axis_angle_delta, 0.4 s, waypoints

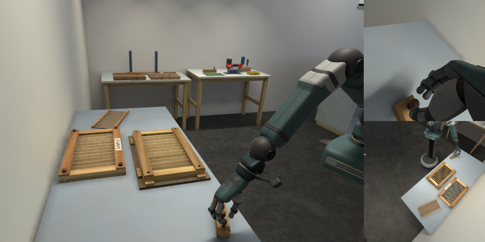R 183 632 71, 0 0 -100, 22 98 0, 26, tips 15 26 125, 24 67 125, 7 67 125. Base. Camera -205 1100 617, 75 -55 -37, -57 -82 5

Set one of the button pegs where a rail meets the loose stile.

position: 0.0 0.0 -1.6; rotation: 0.23 -0.83 -0.50 0.1; gripper: 2.6; thumb: 0.0 0.0 0.0; index: 0.0 0.0 0.1; middle: 0.0 0.1 0.1
base: 0.0 0.0 0.0
